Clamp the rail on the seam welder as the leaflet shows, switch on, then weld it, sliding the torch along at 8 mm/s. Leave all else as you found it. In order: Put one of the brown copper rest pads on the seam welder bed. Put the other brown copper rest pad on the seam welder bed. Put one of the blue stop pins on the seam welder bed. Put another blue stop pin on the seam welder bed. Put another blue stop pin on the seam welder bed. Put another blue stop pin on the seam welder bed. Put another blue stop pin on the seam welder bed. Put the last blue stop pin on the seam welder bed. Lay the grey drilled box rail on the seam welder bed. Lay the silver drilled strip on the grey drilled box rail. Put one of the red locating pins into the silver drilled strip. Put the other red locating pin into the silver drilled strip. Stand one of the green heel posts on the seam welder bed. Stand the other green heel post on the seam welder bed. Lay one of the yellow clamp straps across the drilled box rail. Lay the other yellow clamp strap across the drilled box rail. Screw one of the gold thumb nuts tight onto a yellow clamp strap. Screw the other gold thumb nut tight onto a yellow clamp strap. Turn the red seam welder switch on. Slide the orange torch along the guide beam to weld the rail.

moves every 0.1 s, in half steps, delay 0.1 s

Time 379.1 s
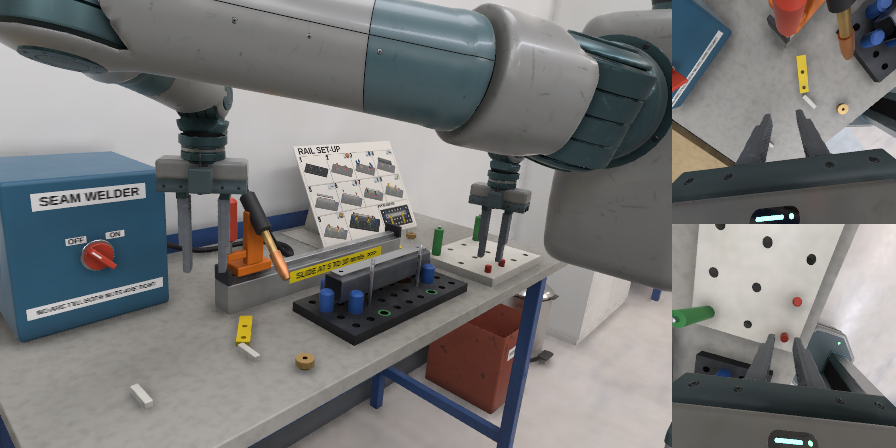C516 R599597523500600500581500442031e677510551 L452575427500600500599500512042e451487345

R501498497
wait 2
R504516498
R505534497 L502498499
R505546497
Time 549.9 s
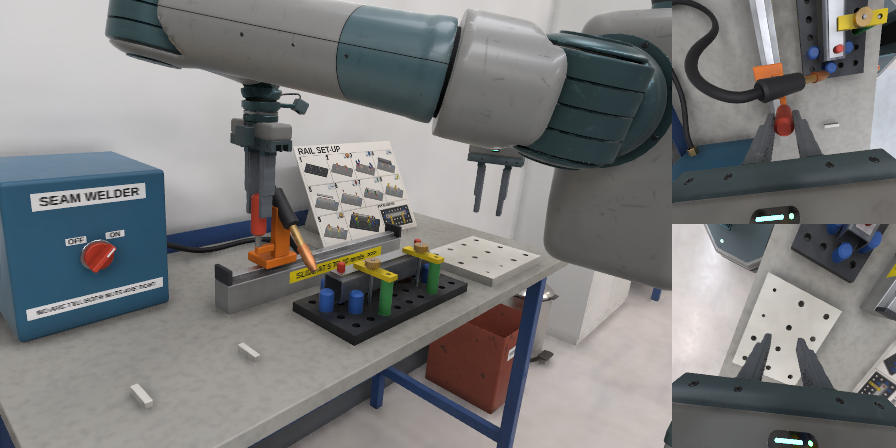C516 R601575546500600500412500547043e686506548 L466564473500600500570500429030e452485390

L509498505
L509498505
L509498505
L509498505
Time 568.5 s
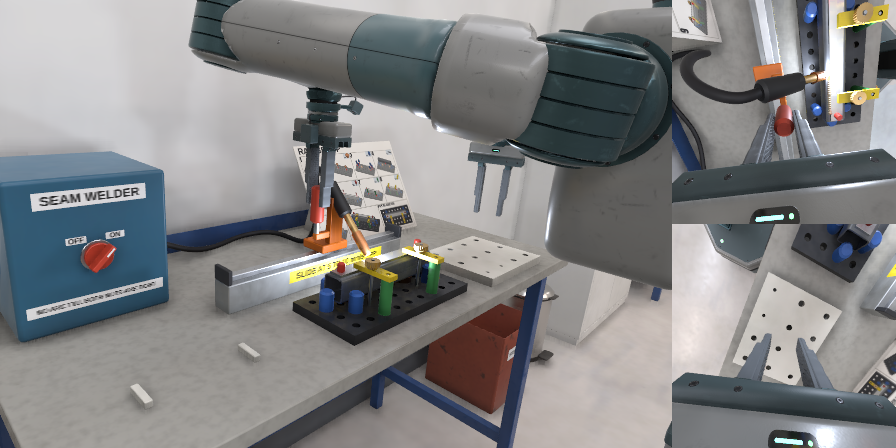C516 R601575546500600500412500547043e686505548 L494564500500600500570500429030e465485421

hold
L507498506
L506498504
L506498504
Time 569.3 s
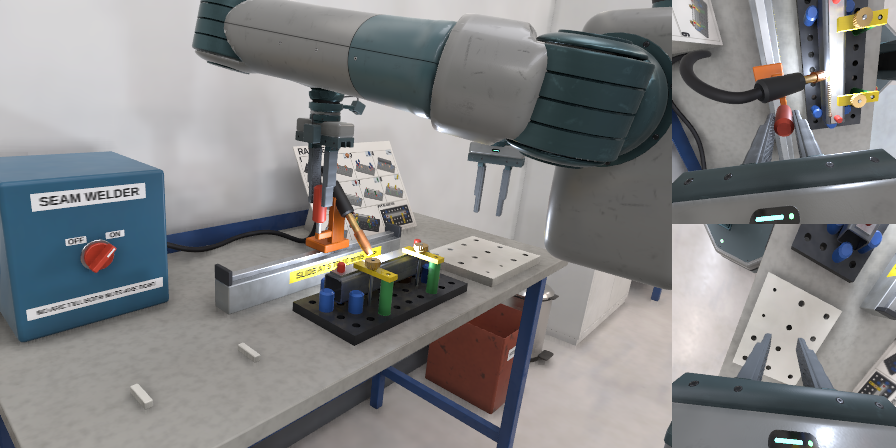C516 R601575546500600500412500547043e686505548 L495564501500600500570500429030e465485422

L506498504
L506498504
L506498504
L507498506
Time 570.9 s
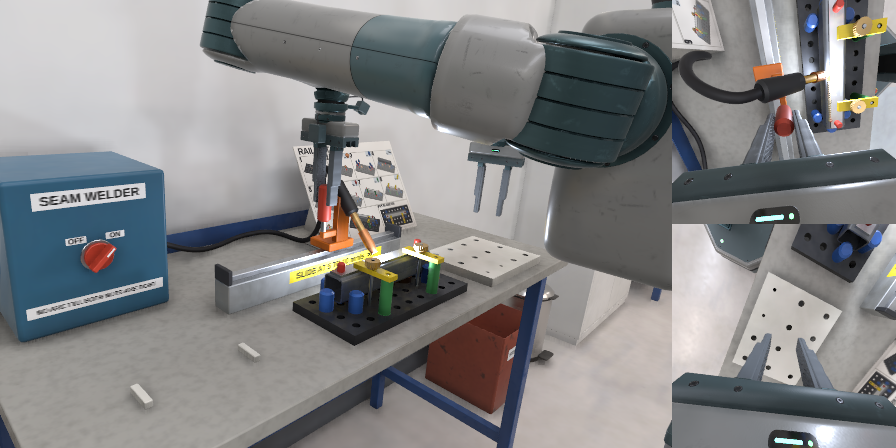C516 R601575546500600500412500547043e686506548 L497564504500600500570500429030e467485425

hold
hold
hold
hold
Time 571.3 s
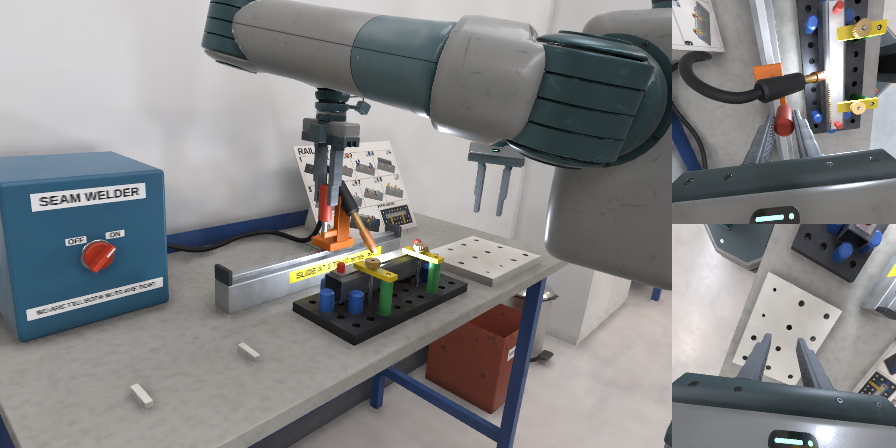C516 R601575546500600500412500547043e686506548 L498564504500600500570500429030e468485426

L504498500
L505498502
L506498504
L506498504
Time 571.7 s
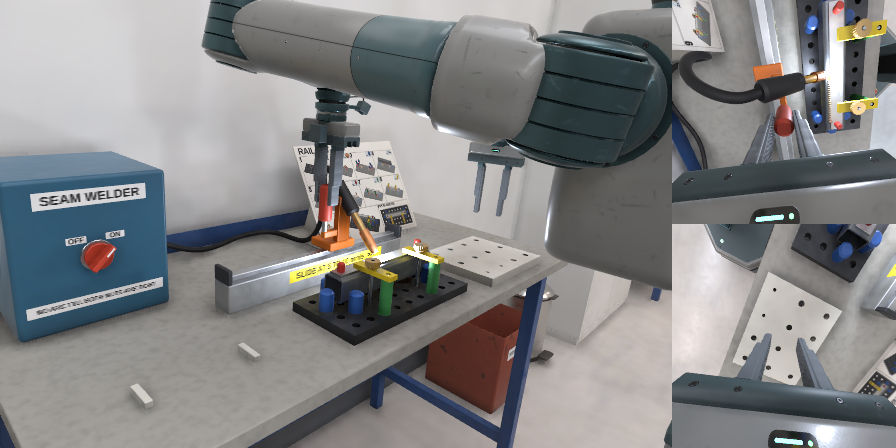C516 R601575546500600500412500547043e686506548 L498564504500600500570500429030e468485426

L509498505
hold
L509498505
hold
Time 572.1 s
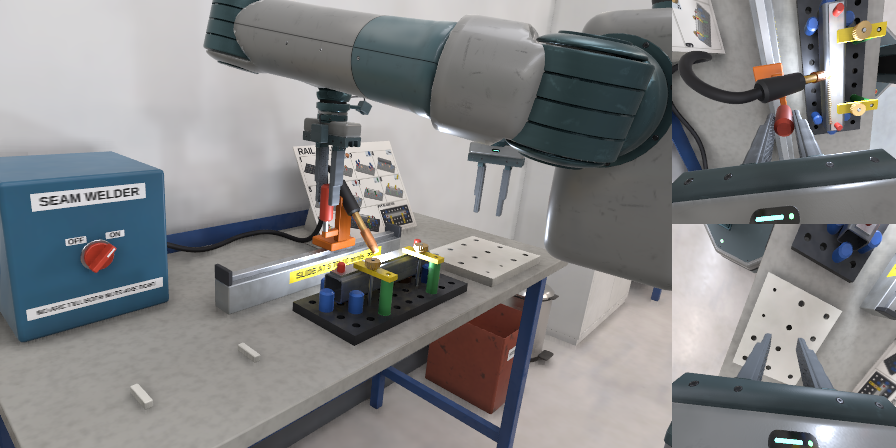C516 R601575546500600500412500547043e686506548 L499564505500600500570500429030e468485427

L509498505
hold
L509498505
hold
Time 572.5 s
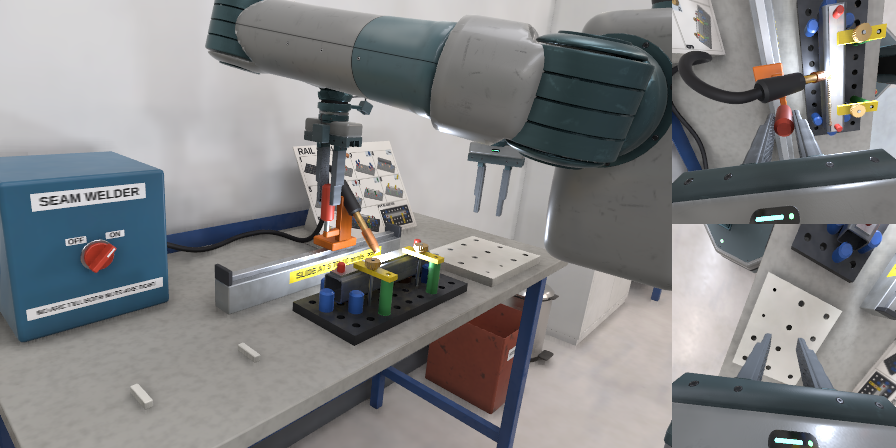C516 R601575546500600500412500547043e686506548 L499564506500600500570500429030e469485427

L506498504
L506498504
L506498504
L509498505
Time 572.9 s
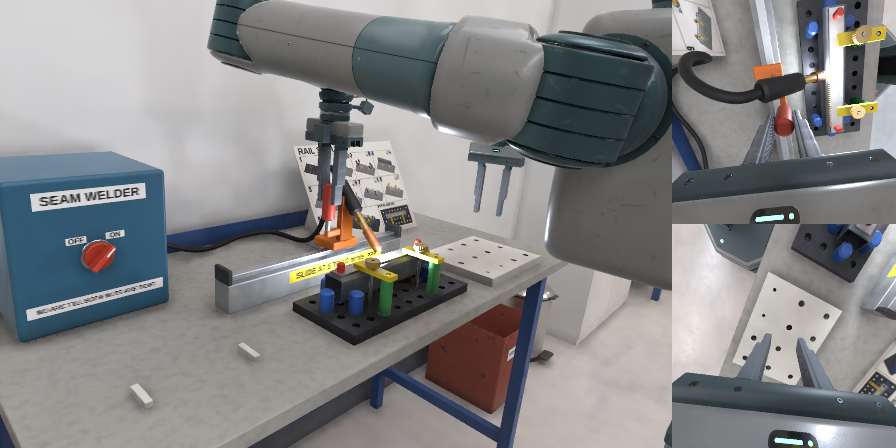C516 R601575546500600500412500547043e686506548 L500564506500600500570500429030e469485428

hold
L509498505
hold
L506498504
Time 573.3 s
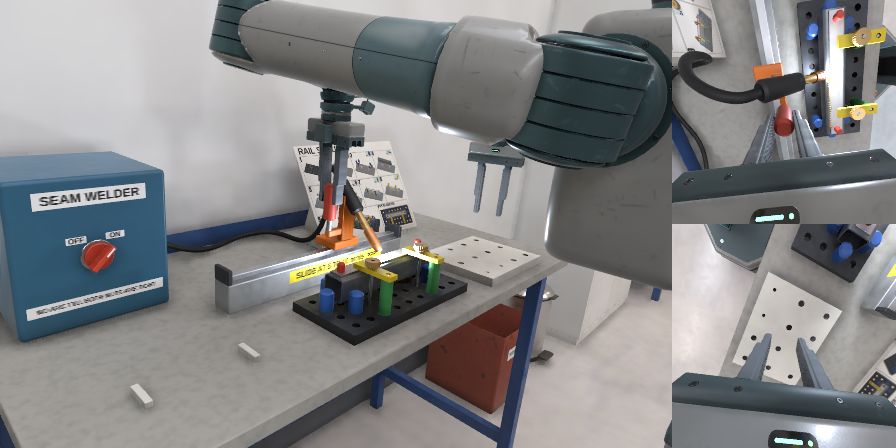C516 R601575546500600500412500547043e686506548 L500564507500600500570500429030e470485428

L506498504
L506498504
L509498505
hold
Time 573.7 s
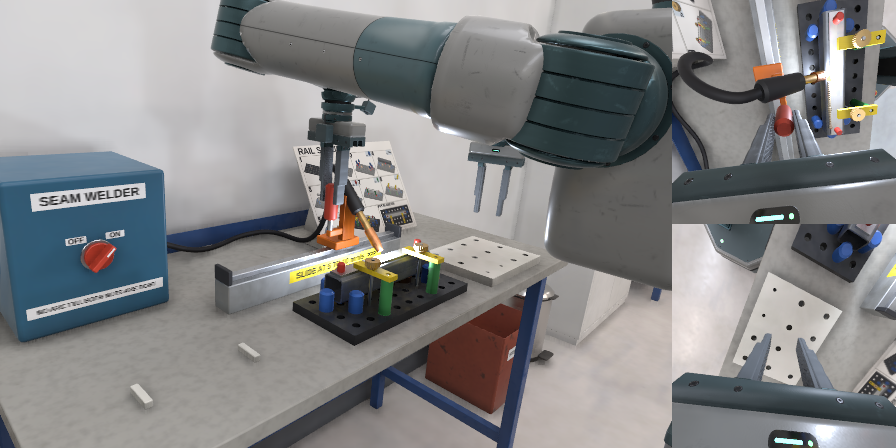C516 R601575546500600500412500547043e686506548 L501564508500600500570500429030e470485429

L509498505
hold
L508498503
L506498504
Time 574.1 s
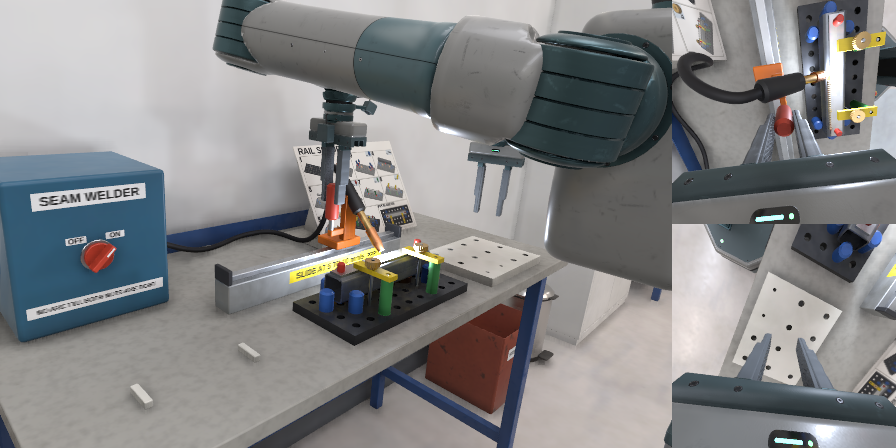C516 R601575546500600500412500547043e686506548 L502564508500600500570500429030e470485430

L509498505
hold
L509496505
hold
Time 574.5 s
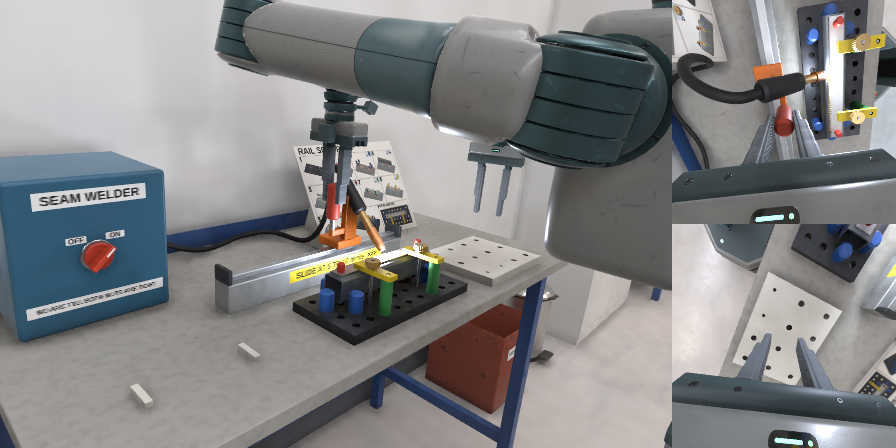C516 R601575546500600500412500547043e686506548 L502564509500600500570500429030e471485431

L506496504
L506496504
L506496504
L508496503
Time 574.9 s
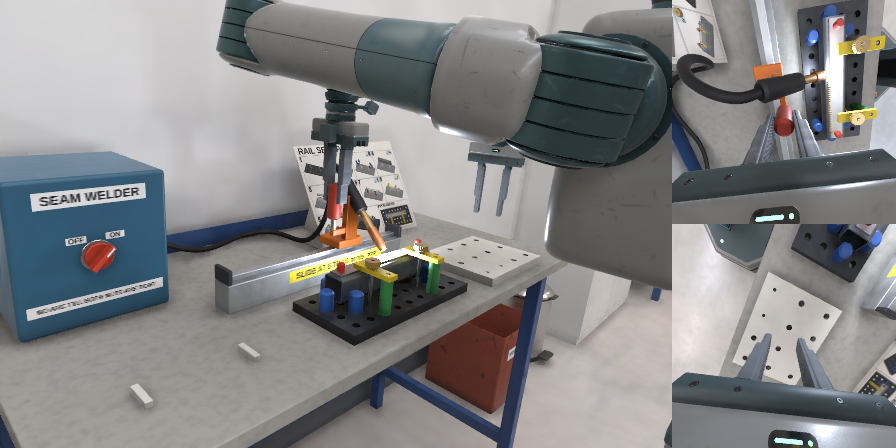C516 R601575546500600500412500547043e686506548 L503564509500600500570500429030e471485431

L509496505
hold
L509496505
hold
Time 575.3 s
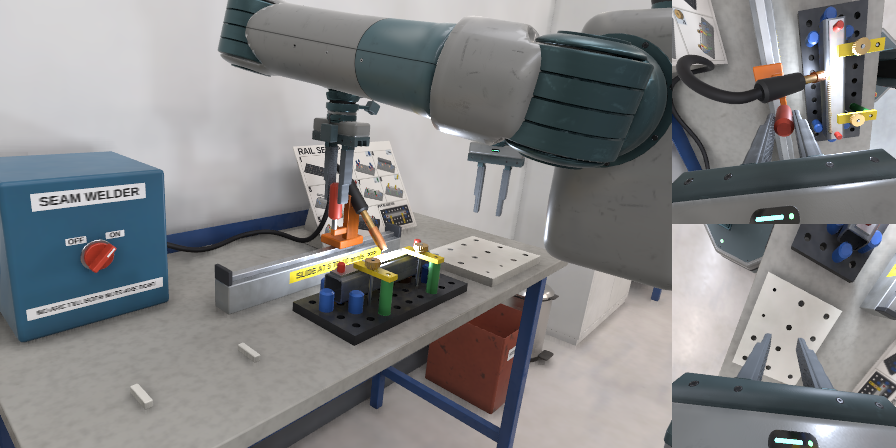C516 R601575546500600500412500547043e686506548 L503564510500600500570500429030e472485432

L509496505
hold
L509496505
hold
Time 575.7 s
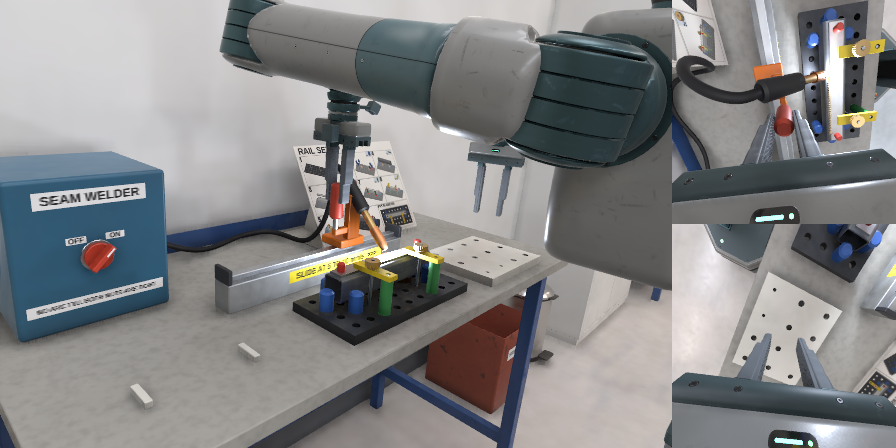C516 R601575546500600500412500547043e686506548 L504564510500600500570500429030e472485432

L509496505
hold
L509496505
hold
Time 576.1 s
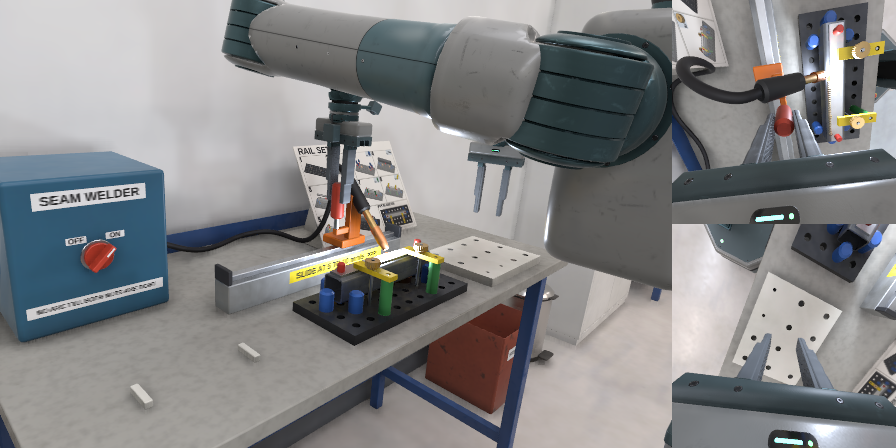C516 R601575546500600500412500547043e686506548 L505564511500600500570500429030e473486433

L509496505
hold
L509496505e508496507
hold
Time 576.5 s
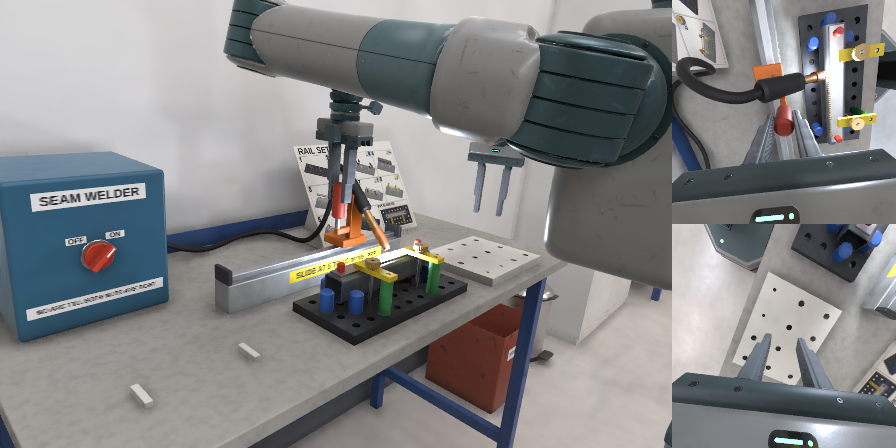C516 R601575546500600500412500547043e686506548 L505564512500600500570500429030e473486434

L509498505
hold
L508496503
L506496504
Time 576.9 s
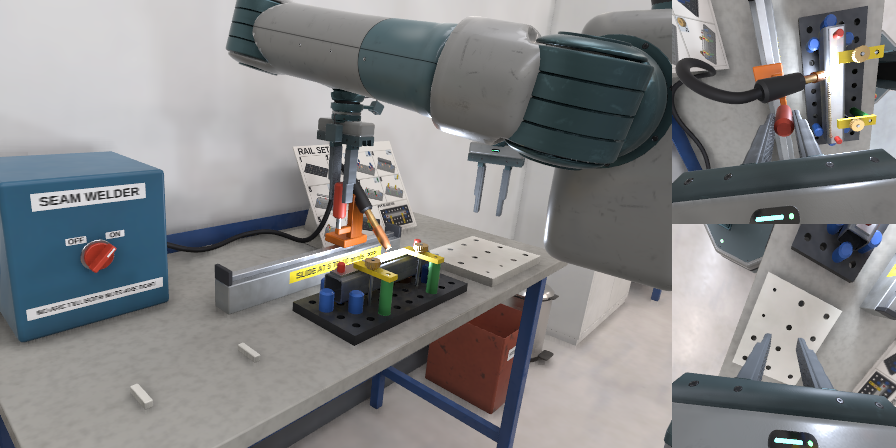C516 R601575546500600500412500547043e686506548 L506564512500600500570500429030e474485434

L508496503
L509496505
hold
L509496505
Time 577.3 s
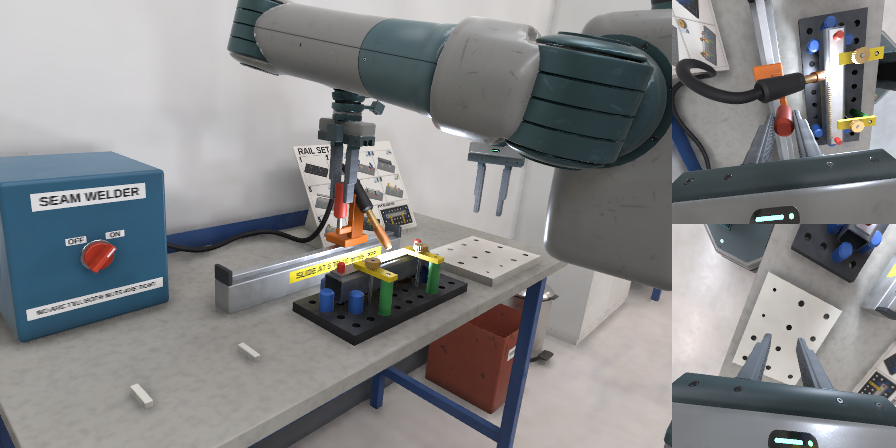C516 R601575546500600500412500547043e686506548 L506564513500600500570500429030e475485435

hold
L509496505
hold
L508496503
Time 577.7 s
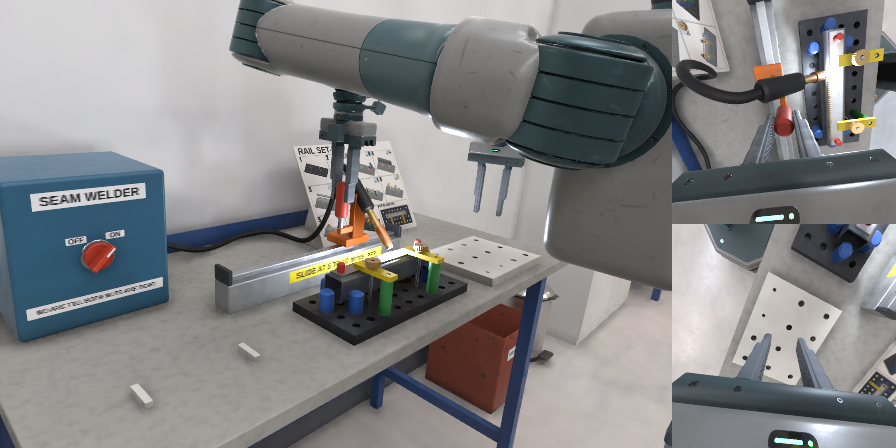C516 R601575546500600500412500547043e686506548 L507564514500600500570500429030e475485436

L506496504
L506496504
L508496503
L508496503
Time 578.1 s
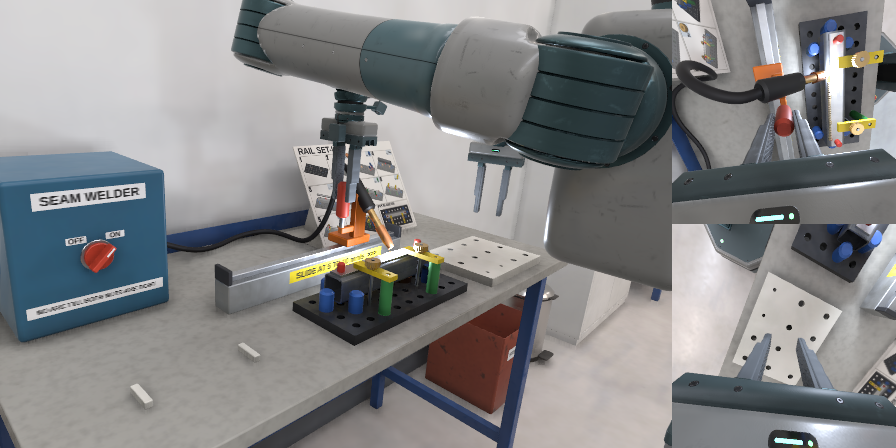C516 R601575546500600500412500547043e686506548 L508564514500600499570500429030e476485436

L509496505
hold
L509496505
hold
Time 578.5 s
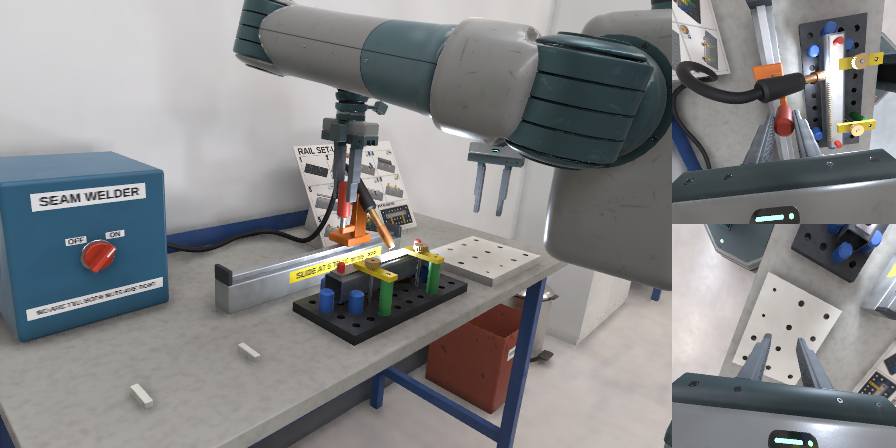C516 R601575546500600500412500547043e686506548 L508564515500600499570500429030e476485437

L508496503
L506496504
L509496505
hold
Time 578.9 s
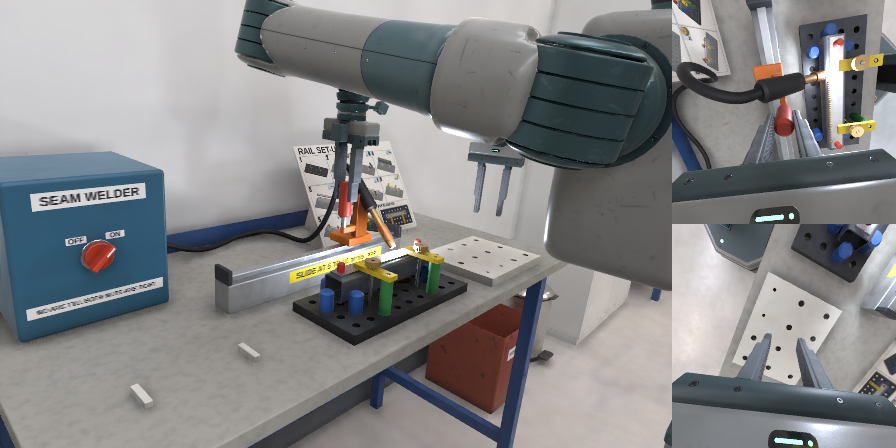C516 R601575546500600500412500547043e686506548 L509564515500600499570500429030e477485437

L509496505
L509496505
L509496505
hold
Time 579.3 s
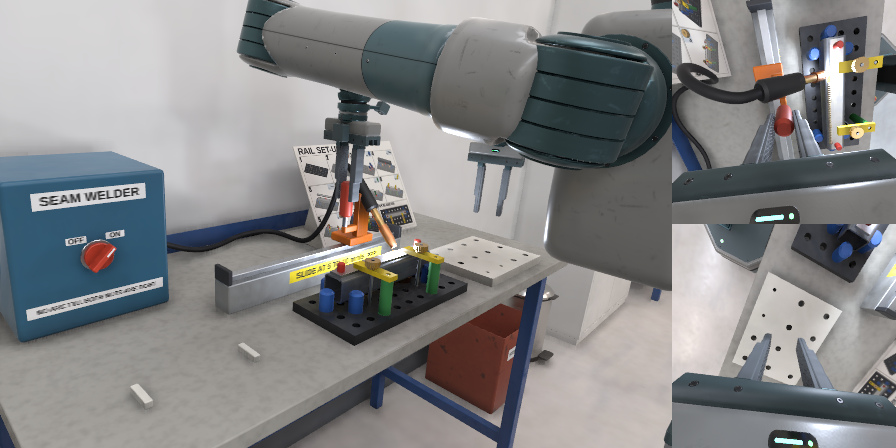C516 R601575546500600500412500547043e686506548 L510564516500600499570500429030e477485438

L506496504
hold
hold
hold
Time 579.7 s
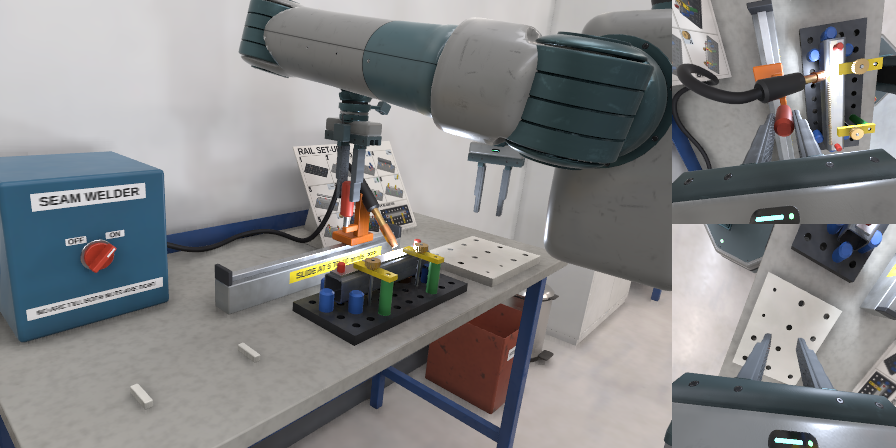C516 R601575546500600500412500547043e686506548 L510564516500600499570500429030e478485439

hold
L504496500
L505496502
L506496504
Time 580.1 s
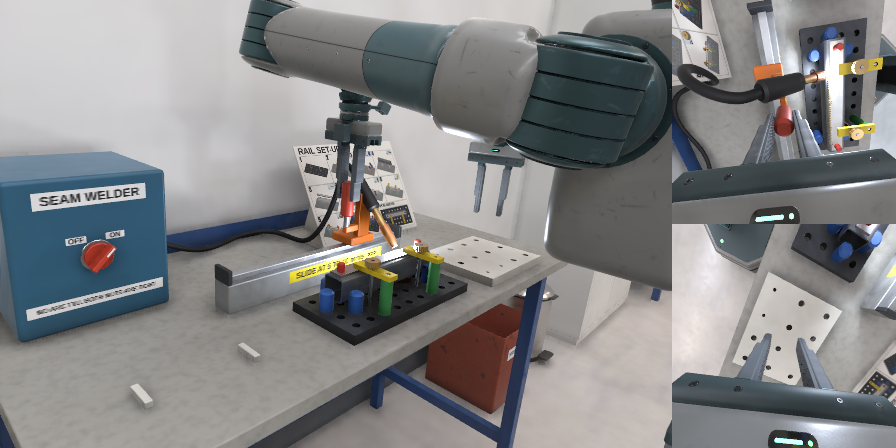C516 R601575546500600500412500547043e686506548 L510564517500600499570500429030e478485439

L508496503
L508496503
L509496505
hold
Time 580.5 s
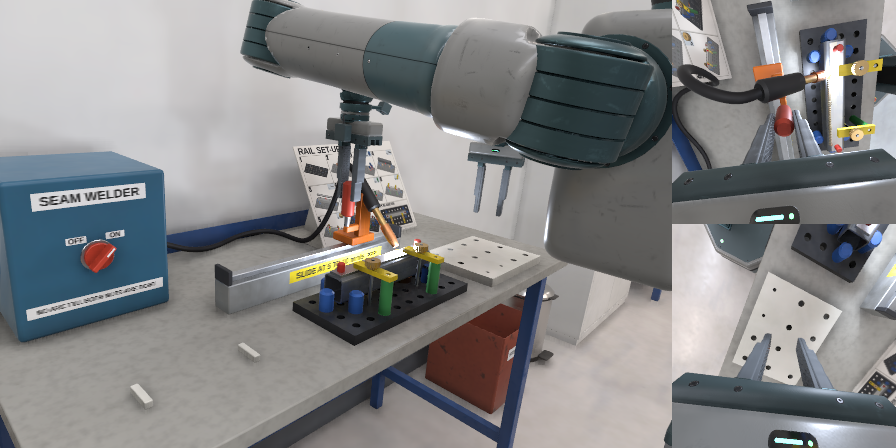C516 R601575546500600500412500547043e686506548 L511564517500600499570500429030e478485439

L509496505
hold
L509496505
hold
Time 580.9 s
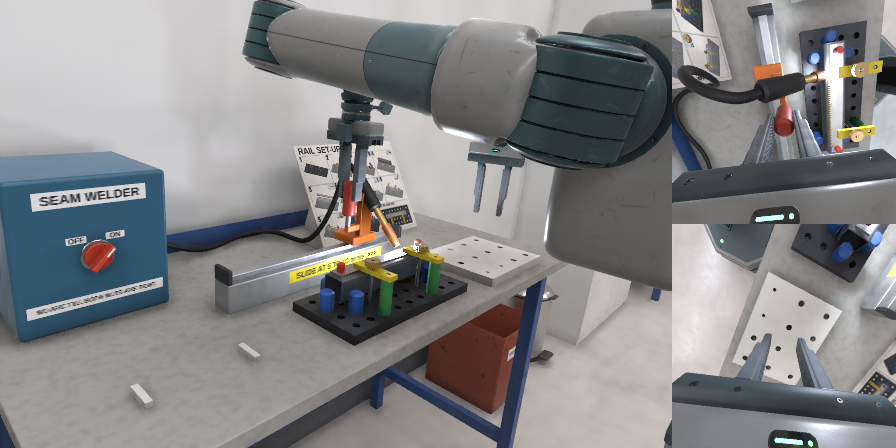C516 R601575546500600500412500547043e686506548 L511564518500600499570500429030e479486440

L509496505
hold
L509496505
hold
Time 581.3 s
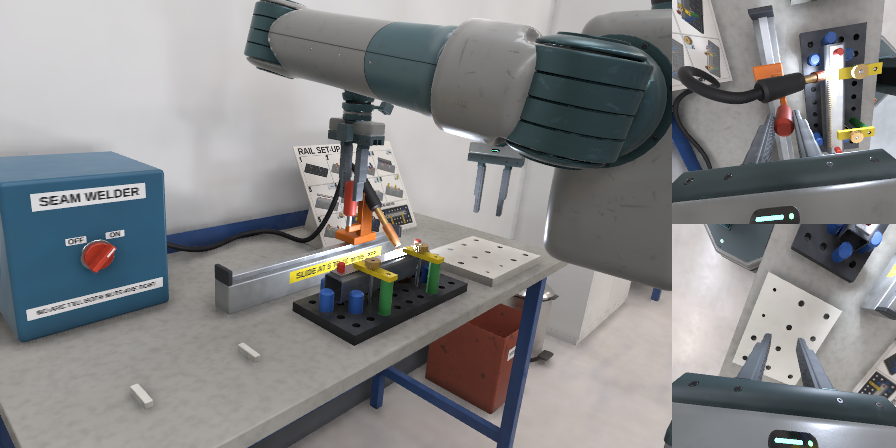C516 R601575546500600500412500547043e686506548 L512564518500600499570500429030e479486440

L509496505
hold
L508496503
L508496503
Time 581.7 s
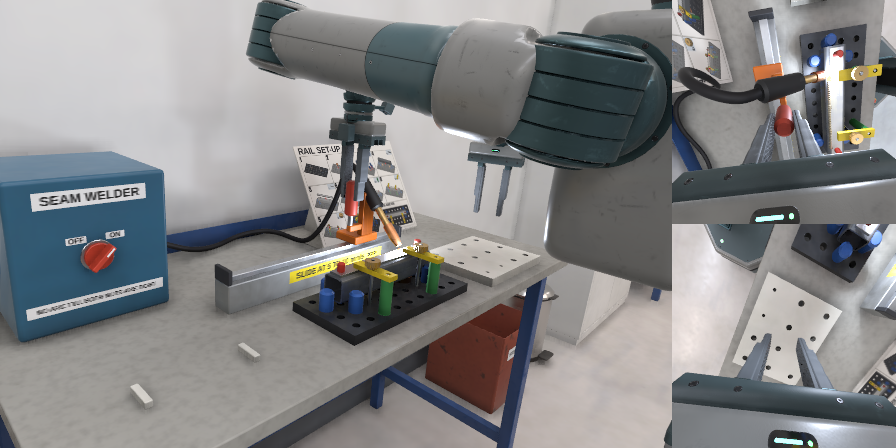C516 R601575546500600500412500547043e686506548 L513564519500600499570500429030e480486441

L509496505
hold
L509496505
hold
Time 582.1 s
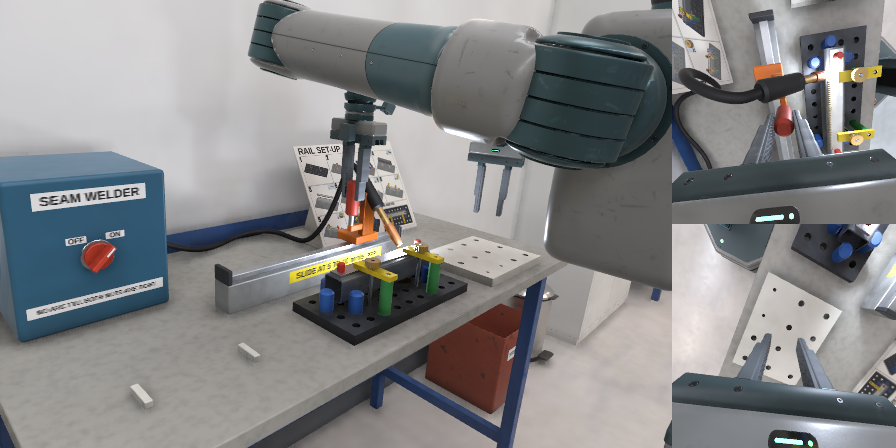C516 R601575546500600500412500547043e686506548 L513564519500600499570500429030e481486442

L509496505
hold
L509496505
hold
